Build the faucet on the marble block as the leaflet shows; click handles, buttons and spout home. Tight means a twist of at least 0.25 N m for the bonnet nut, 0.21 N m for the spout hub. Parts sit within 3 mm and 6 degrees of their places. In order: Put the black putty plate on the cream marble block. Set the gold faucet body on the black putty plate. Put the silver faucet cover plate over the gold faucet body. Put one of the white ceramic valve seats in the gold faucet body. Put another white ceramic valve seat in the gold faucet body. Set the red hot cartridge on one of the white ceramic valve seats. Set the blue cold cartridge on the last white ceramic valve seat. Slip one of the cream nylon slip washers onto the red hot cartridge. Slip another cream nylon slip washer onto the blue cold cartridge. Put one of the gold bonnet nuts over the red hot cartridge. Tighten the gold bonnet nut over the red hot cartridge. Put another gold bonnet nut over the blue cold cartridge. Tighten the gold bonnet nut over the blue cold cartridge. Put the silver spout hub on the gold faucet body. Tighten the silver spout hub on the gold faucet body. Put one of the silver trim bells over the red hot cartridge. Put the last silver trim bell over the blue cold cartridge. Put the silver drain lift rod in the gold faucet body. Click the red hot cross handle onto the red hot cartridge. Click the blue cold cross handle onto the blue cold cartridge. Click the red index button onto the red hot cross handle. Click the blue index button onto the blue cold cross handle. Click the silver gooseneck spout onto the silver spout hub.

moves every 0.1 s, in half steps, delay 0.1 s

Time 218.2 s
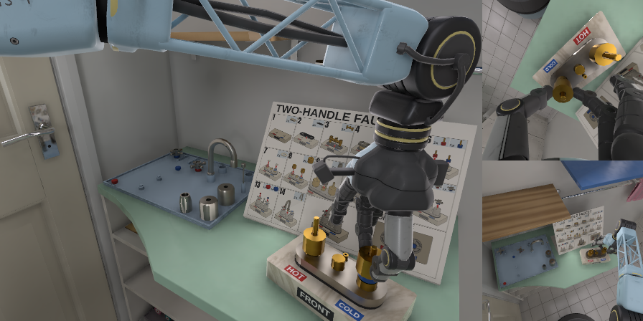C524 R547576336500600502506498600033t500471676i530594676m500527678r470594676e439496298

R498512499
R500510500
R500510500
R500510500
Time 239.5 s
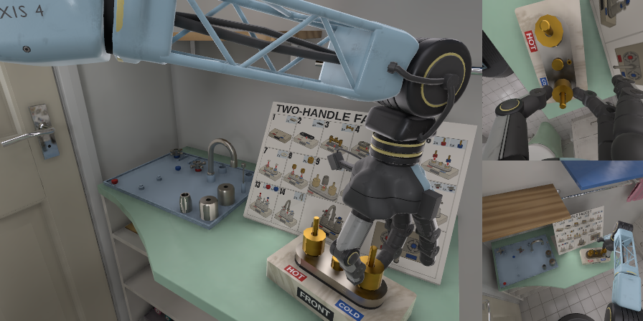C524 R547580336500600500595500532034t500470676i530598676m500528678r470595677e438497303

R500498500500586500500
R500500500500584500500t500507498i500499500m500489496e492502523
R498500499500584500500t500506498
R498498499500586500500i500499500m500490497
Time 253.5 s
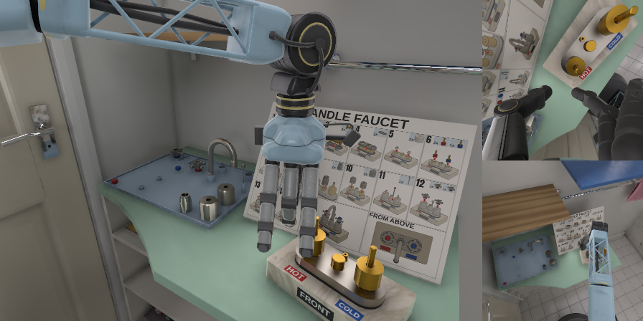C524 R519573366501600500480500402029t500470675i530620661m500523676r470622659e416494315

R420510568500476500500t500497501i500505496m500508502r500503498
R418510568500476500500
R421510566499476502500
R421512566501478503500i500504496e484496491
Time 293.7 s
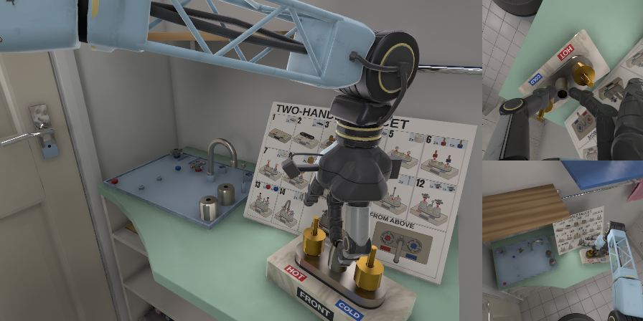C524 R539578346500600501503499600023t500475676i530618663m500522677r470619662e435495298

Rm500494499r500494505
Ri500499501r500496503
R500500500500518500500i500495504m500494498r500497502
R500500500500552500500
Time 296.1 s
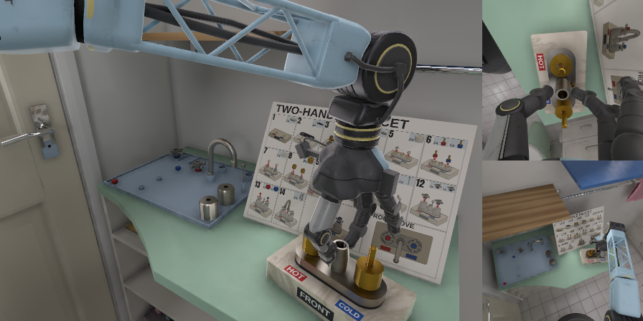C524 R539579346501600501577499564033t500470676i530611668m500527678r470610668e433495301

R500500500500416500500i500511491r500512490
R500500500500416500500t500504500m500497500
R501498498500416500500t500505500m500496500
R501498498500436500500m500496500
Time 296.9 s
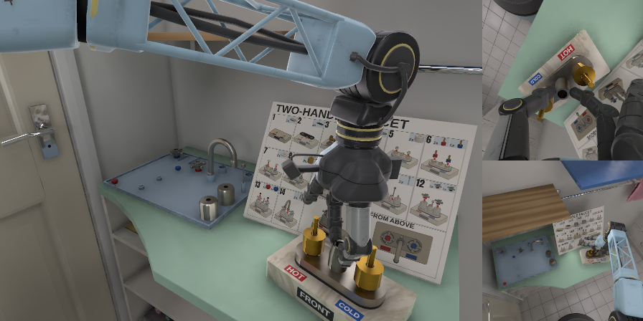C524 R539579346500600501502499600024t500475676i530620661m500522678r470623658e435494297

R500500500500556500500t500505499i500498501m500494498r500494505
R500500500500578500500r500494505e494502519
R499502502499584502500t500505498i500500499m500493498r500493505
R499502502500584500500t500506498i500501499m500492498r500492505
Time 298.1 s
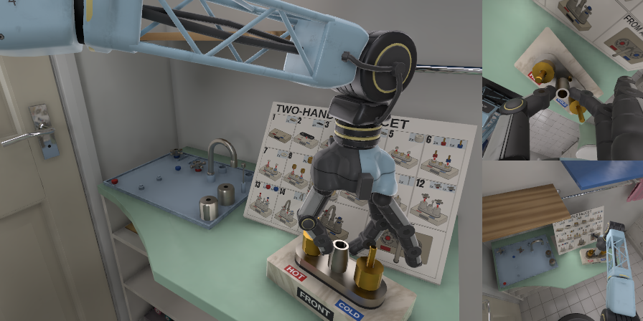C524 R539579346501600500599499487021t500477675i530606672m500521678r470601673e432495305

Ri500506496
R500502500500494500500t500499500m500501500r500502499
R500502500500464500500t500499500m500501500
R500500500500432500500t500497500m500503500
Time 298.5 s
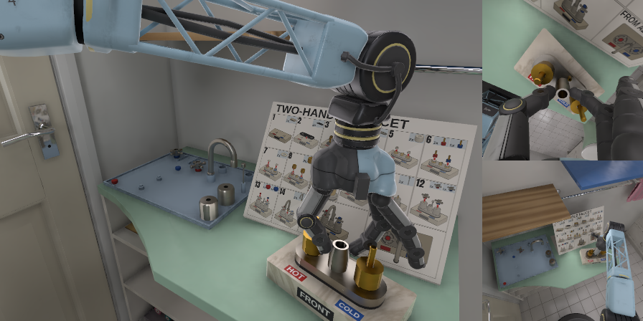C524 R539579346501600500600499497025t500475675i530609670m500523678r470605671e432495305

R500500500500418500500t500496500m500504500
R500500500500416500500t500496500
R500500500499416502500t500498500i500507495r500508496
R500500500500416500500i500511492r500512492
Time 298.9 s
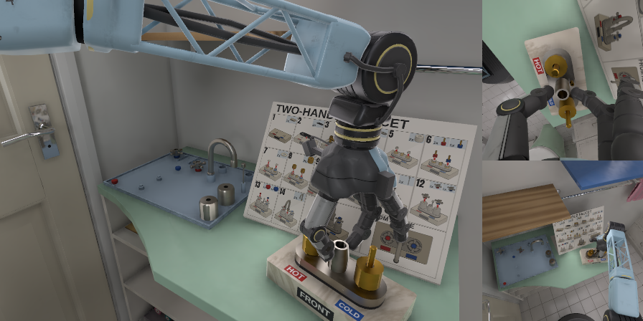C524 R539579346500600501582499557032t500471676i530611669m500527678r470607670e433495302

R500500500500416500500i500510492r500514490
R498500499500416500500i500509492r500513490
R500500500500416500500t500503500i500508493m500497500
R500500500500416500500t500504500m500496500
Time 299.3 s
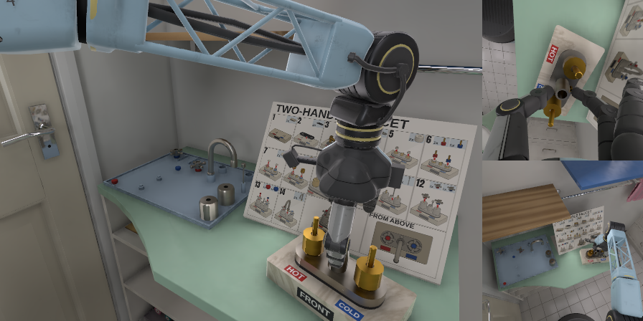C524 R539579346500600501539499592033t500471676i530618663m500527678r470623659e434495300

R500500500500436500500t500504500m500496500r500501499
R501500498500470500500t500500501m500500501
Rt500503499i500502498m500495498r500499501
R500500500t500504499i500499501m500493498r500497502
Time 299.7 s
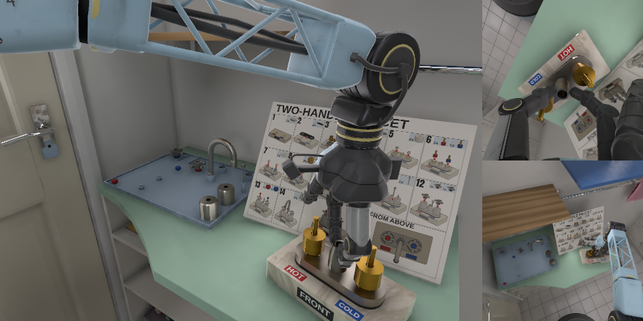C524 R539579346500600501502499600027t500474676i530622659m500524678r470623658e435495298

R500500500500522500500t500505499i500497502m500492498r500496503
R500500500500554500500i500497502m500494499r500496503
R500500500500576500500t500504499i500498502r500493505
R500502500500584500500t500505498i500494504m500493498r500492506
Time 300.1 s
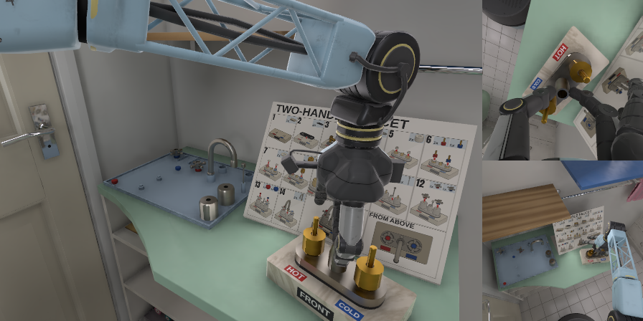C524 R539578346500600501536499593022t500476676i530619662m500521677r470618663e434495299

R500502500500584500500t500506498i500493505m500492497r500492506
R500500500500584500500t500507498m500491497r500493505
R500500500500584500500t500507498i500492505m500489497r500493504
R500500500500584500500t500508498i500492505r500494503
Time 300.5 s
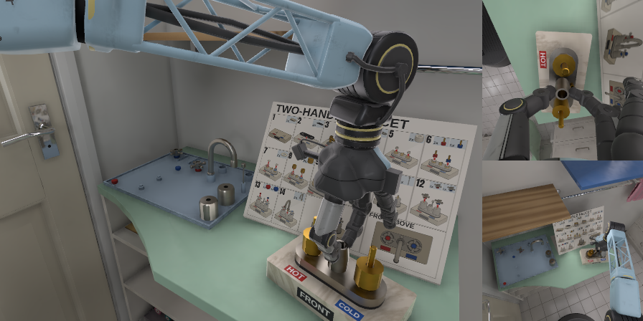C524 R539579346501600501580499560021t500476675i530612667m500521677r470609669e433495301

R500500500500584500500i500492505m500487496r500494503
R498500499500584500500t500510497i500492504m500486495r500494504
R498500499500578500500t500508497i500495503m500489496r500496502
R500500500500548500500t500502499i500501499m500496499r500501500
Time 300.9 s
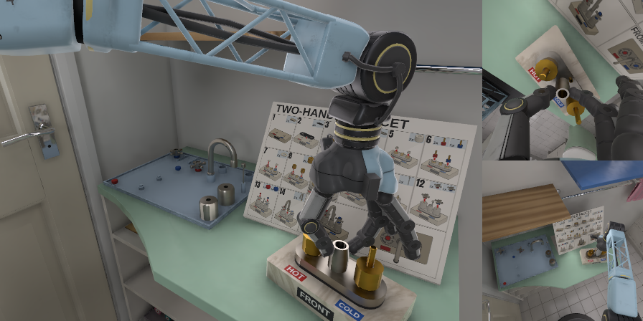C524 R539579346501600500600499494021t500477675i530601673m500521677r470601673e432495304

Rt500499500i500505497m500500501r500504498
Rt500499500m500501500
Rt500499500
Rt500499500m500501499
Rt500496500m500503500
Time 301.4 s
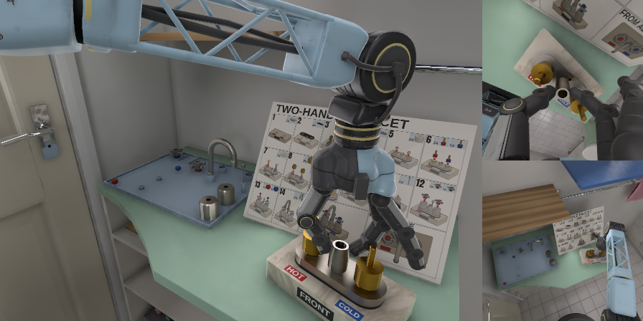C524 R539579346501600500599499487025t500475676i530606670m500523678r470605672e432495304

Rt500495500m500504500
Rt500497500
R500500500500494500500i500509495r500509494
R500500500500466500500t500499500i500512492r500514490
R500500500500434500500i500513491m500501500r500515489
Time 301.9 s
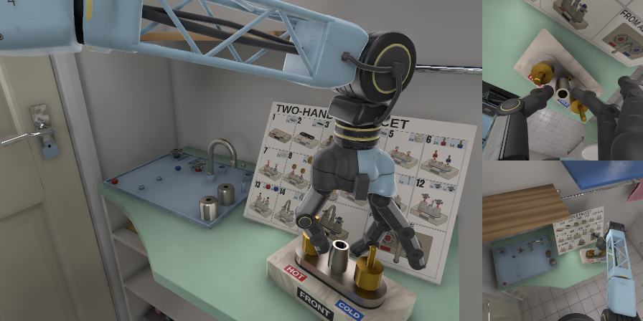C524 R539579346501600500600499492032t500471676i530611667m500527678r470609669e432495304

R500500500500418500500i500510492r500511491
R500500500500416500500i500507494r500507495
R500500500500416500500r500504497
R500500500500416500500i500502498
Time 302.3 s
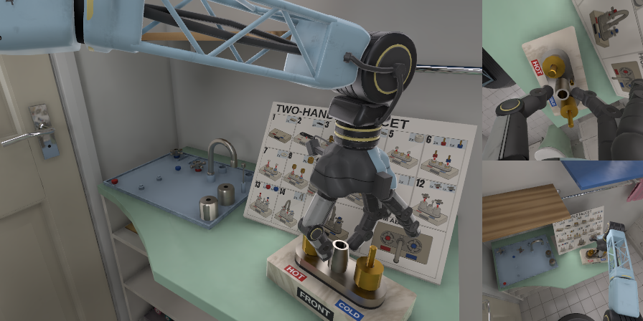C524 R539579346501600501590499543033t500470676i530622659m500527678r470622659e433495302

R500500500500416500500
R500500500500416500500i500501499
R500500500500416500500t500504500m500497500e505500497
R501500498498416499500t500505500m500496500
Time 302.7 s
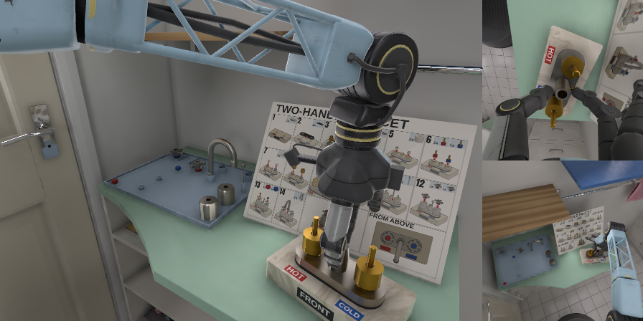C524 R539579346500600501539499592034t500470676i530624657m500527678r470624657e434495299

R500500500498436499500m500496500r500500499
R500500500500472500500t500504500m500496500
Rt500503499i500499501m500497499r500499500
Rt500504499i500496504m500493498r500497503
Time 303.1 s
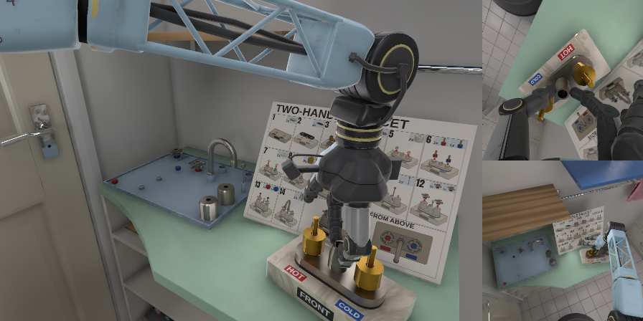C524 R539579346500600501502499600025t500475676i530625657m500523678r470624657e435495298

R500500500500520500500i500494505r500498503
R500500500500554500500t500505499i500493506r500496504
R500500500500578500500i500493505r500492506
R500500500500586500500i500493505r500494505
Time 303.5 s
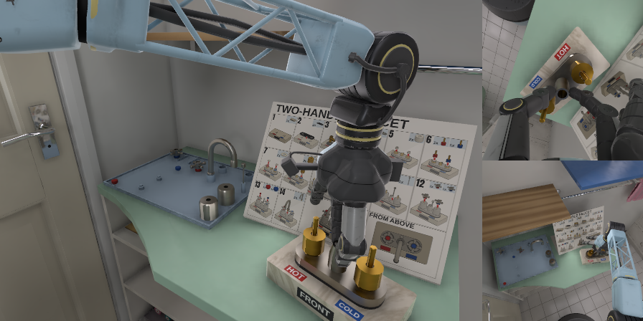C524 R539579346500600501529499596023t500476676i530618662m500521677r470620661e434495300

R500502500500586500500t500506498i500494505m500493498r500493505
R498502499500586500500t500507498i500493504m500492498r500493505
R498502499500582500500i500494504m500491497
R500502500500554500500t500508498m500489497r500494504
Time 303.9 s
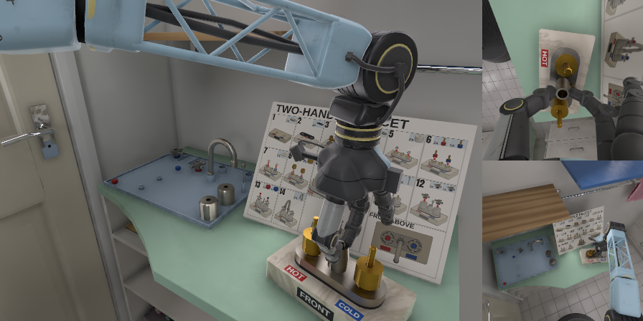C524 R539579346501600501576499565022t500476676i530611668m500522677r470612667e433495301

Rt500508497i500494504m500488496r500494504
Rt500509497i500494504m500486496r500494504
hold
Rt500510497i500497501m500484495r500497501
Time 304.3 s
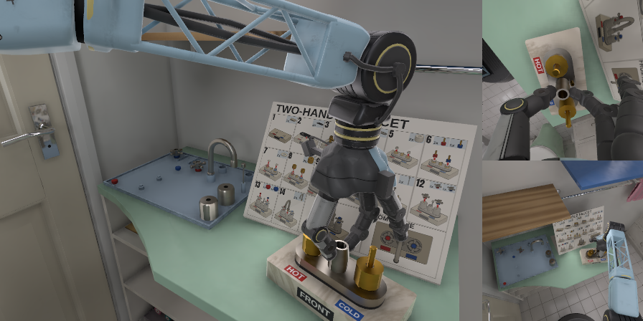C524 R539579346501600500590499545020t500477675i530603673m500521677r470605672e433495302

R500502500500500500500t500511496i500501499m500483494r500501499
Rt500512496i500503498m500482494
Rt500513495i500505497m500481493r500504498
R500502500500500500500t500514495i500504497m500480492r500503498
R500502500500510500500i500503498m500479492
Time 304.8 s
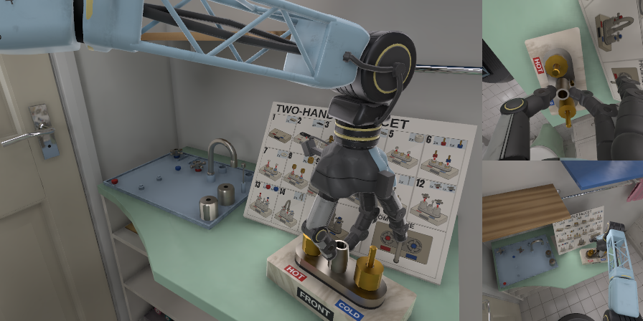C524 R539579346501600501590499544020t500477675i530605671m500521677r470606671e432495302

R500500500499520502500
R500500500499524502500t500516494m500477491
R500502500500526500500m500476490
R500502500500526500500t500517493i500499501m500475489r500499501
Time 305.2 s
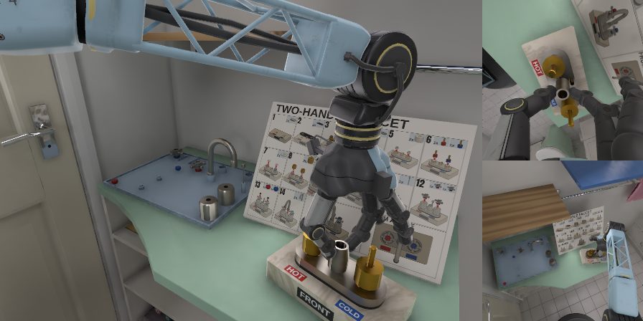C524 R539579346500600500594500533020t500477675i530607670m500520677r470607670e433495303

R500500500500526500500
R500500500500528500500t500518492i500498501m500473488r500498501
R501500498500526500500t500519492i500497501m500472488r500498501
R500500500500516500500t500520492i500497501m500471487r500498501
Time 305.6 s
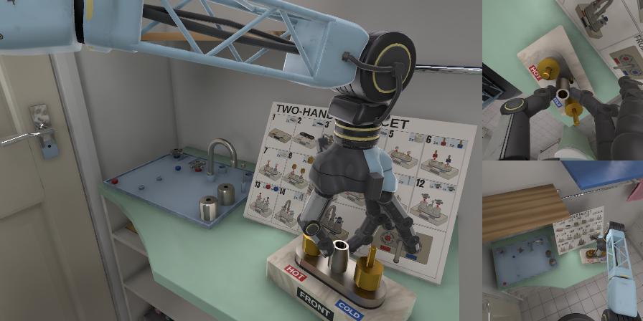C524 R539579346501600500599499511019t500478675i530606671m500520677r470605671e432495304

Ri500498501m500470486r500498501
Rt500521491m500469485
Rt500522491i500498501m500468485r500498501
Rt500522490i500498502m500467484r500498501
Rt500523490i500498502m500466484r500497501
Rt500519492i500498501m500471487r500498501
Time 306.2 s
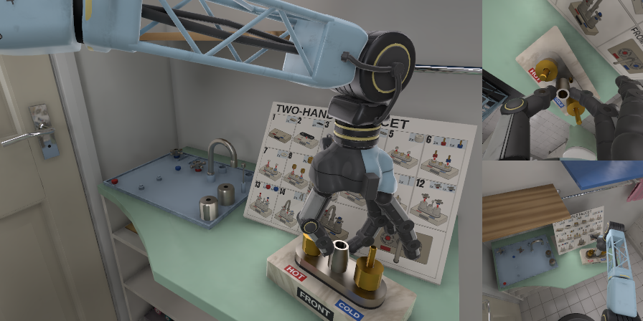C524 R539579346501600501600499507019t500478675i530602673m500520677r470602672e432495304

Rt500507497i500499500m500489496r500501500
Rt500499500i500501499m500500501r500502499
Rm500501500
R501502498
Rt500499500m500500499
Rt500498500m500502500
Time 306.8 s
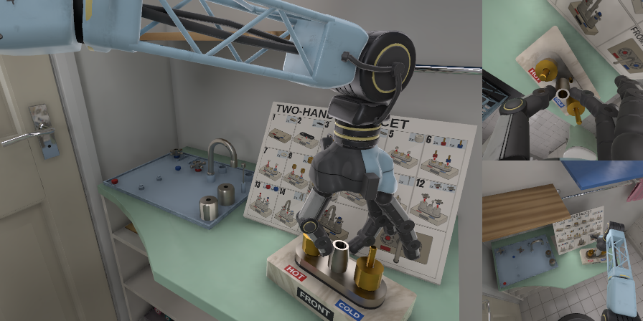C524 R539579346501600500600499507024t500475675i530602673m500523677r470603672e432495304

Rt500494500i500507496m500505500r500507496
Rt500493500i500514491m500507500r500513492
Rt500495500i500517489m500505500r500514491
R500496500t500498500i500513491m500502500r500513491
R499482502i500509493r500510492
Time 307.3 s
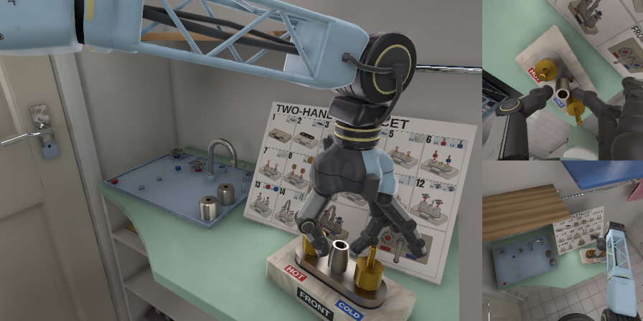C524 R539579346501600500600499507037t500469676i530617663m500529677r470616664e432495304

R497466503500502500500i500505495
R488458511500504500500i500504497r500502498
R478458522500508500500t500497500m500502500r500505496
R461460542500512500500t500494500m500506500
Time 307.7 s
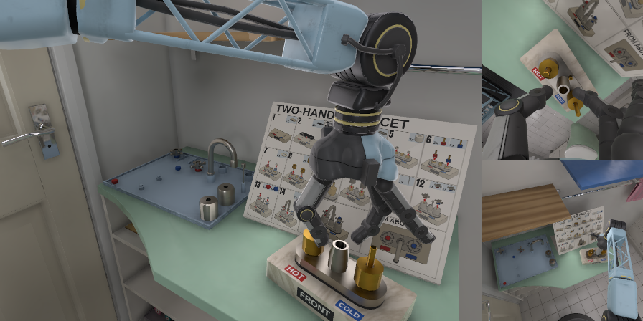C524 R537572348501600501600499504037t500469676i530624657m500529677r470621661e430494303

R447464558499516497500t500491500m500509500r500503497
R437474570499518497500t500491500m500509500
R433488575500520500500
R432500577500520500500
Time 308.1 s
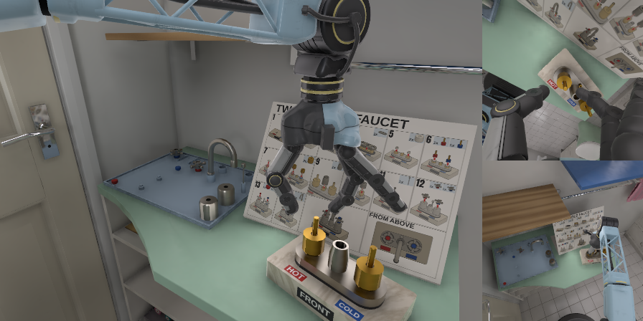C524 R525565361503600500600497492054t500460676i530625657m500538678r470624657e423492304

R429510575500520500500
R427518573500520500500
R429524569500520500500
R429526567502520501500
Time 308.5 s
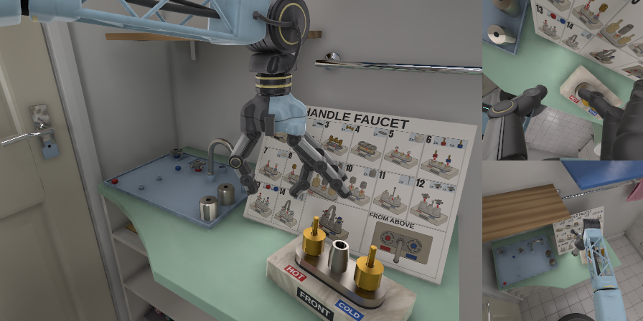C524 R512567375503600499597497478058t500458676i530624657m500540677r470624657e418492306

R429528567502520501500
R427530566500520500500
R427532566500520500500
R430532563500518500500
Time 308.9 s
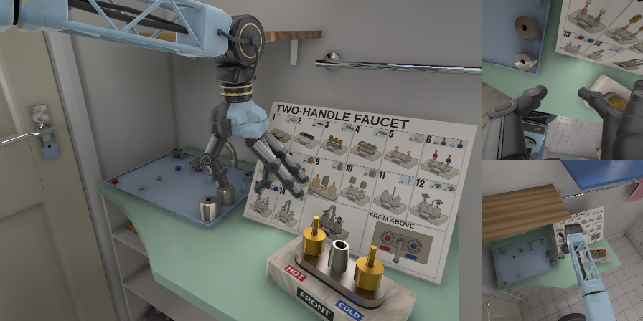C524 R494574391503600498592496461058t500458676i530624657m500540677r470624657e413492310

R434534558502516501500
R445534551502514501500
R458532539500512500500
R473530525500508500500
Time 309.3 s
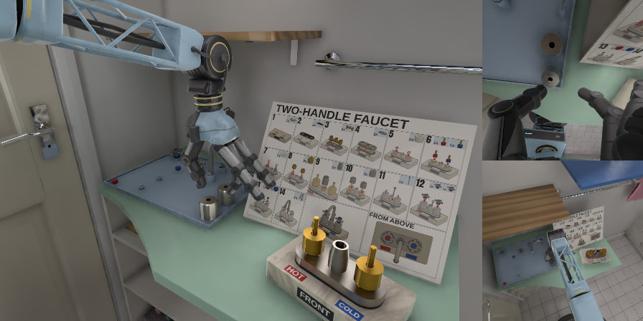C524 R481581403503600498587496450058t500458676i530624657m500540677r470624657e410493315

R485528512
R495518503502502501500
hold
R500498500
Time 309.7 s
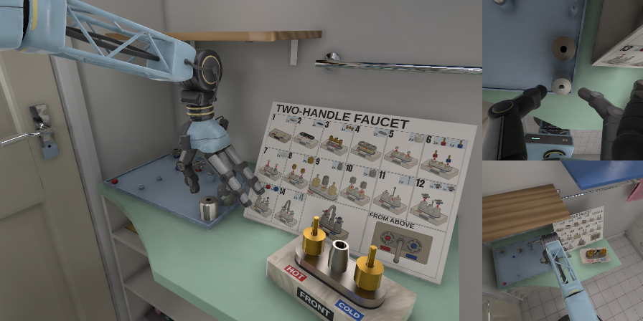C524 R478587406503600498585496447058t500458676i530624657m500540677r470624657e410493316

hold
hold
R500512500500498500500
R500522500
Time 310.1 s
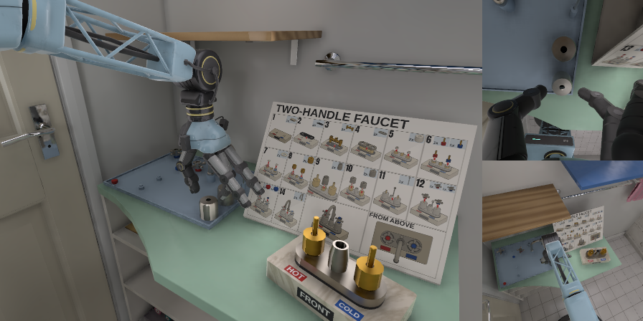C524 R478586406503600498585496447058t500458676i530624657m500540677r470624657e410493316

R500524500
R501518498
R501518498
R500518500
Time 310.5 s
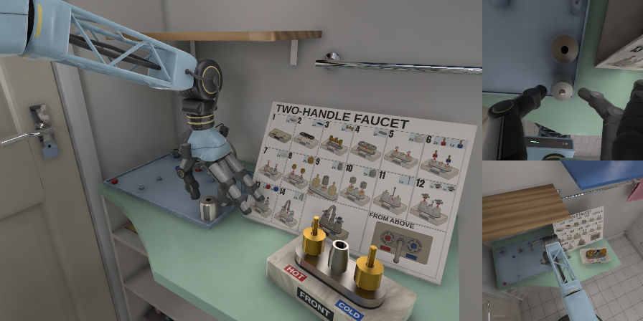C524 R478592406503600498585496448058t500458676i530624657m500540677r470624657e410494317

R500514500
R500508500
R500504500
hold
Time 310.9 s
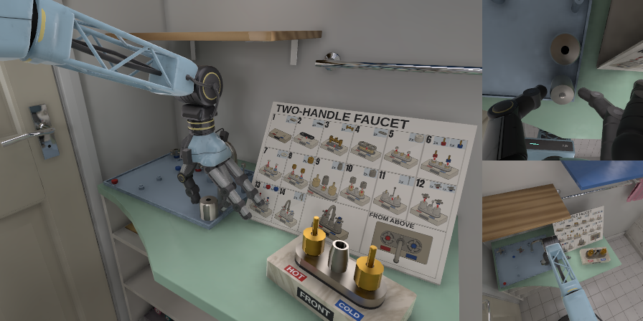C524 R478594406503600498585496448058t500458676i530624657m500540677r470624657e411494317

Rt500501500m500499500
Rt500505500m500496500
hold
Rt500505500m500496500
Rt500505500m500496500
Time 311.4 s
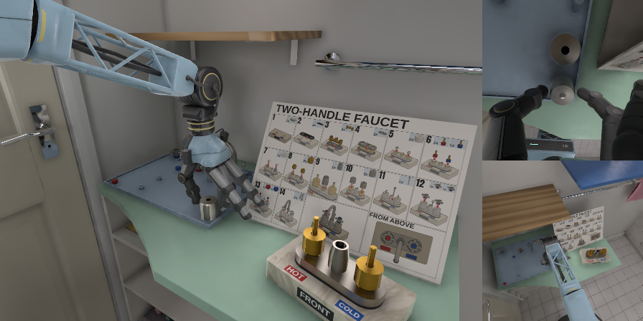C524 R478594406503600498585496448053t500461676i530624657m500537678r470624657e411494317

Rt500505500m500496500
Rt500505500m500496500
Rt500499500m500501500
Rt500504499i500499501m500493499r500498502
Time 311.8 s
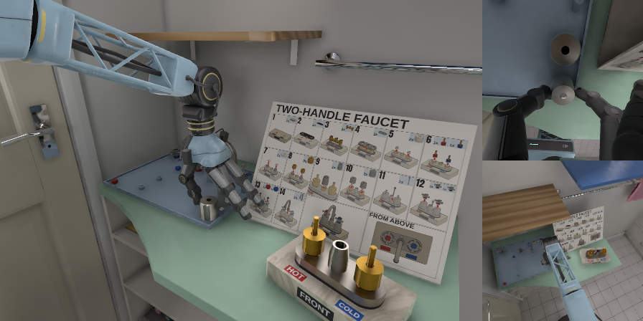C524 R478594406503600498585496448046t500465676i530624657m500534678r470624657e411494317

Rt500509497i500495504m500485496r500493506
Rt500514496i500492506m500479494r500493506
Ri500493506m500481495r500492506
Rt500514497i500492506m500480495r500492506
Ri500492506r500492506
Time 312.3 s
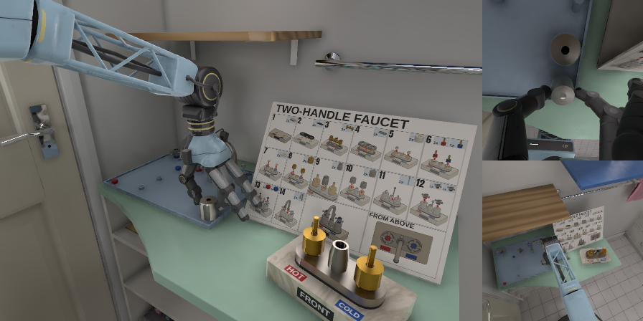C524 R478594406503600498585496448042t500467675i530618663m500532677r470617663e411494317

Ri500492506r500492505
R501496498i500492505m500480494r500492505
R503482497500498500500r500492505
R506464494500496500500i500497502r500492505
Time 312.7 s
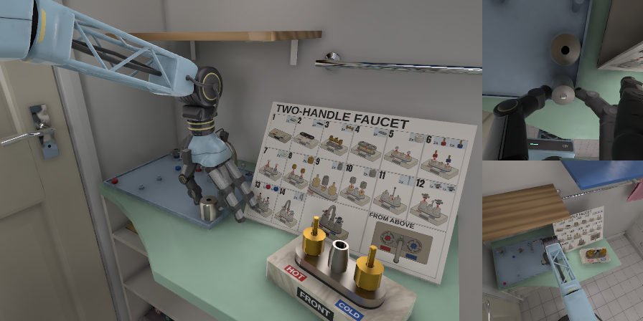C524 R478594406503600498585496448041t500467676i530607671m500532678r470606671e411494317

R522452480500488500500i500496502r500493504
R537448464500480500500
R553448448499472502500
R562448441499466502500i500497501
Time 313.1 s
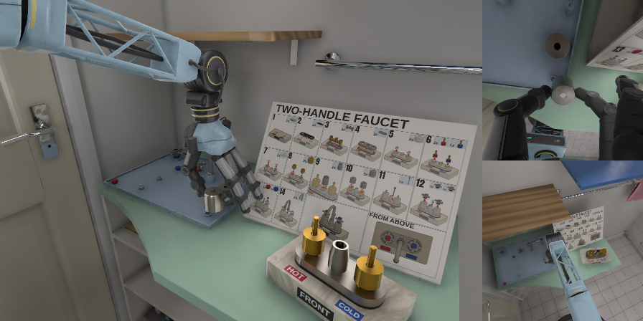C524 R483585401504600499590496456041t500467676i530602673m500532678r470599675e411493313

R568450436500462500500i500497502r500499500
R568456434500462500500i500496502
R568460434500462500500r500498500
R568460434500462500500i500499500r500497501
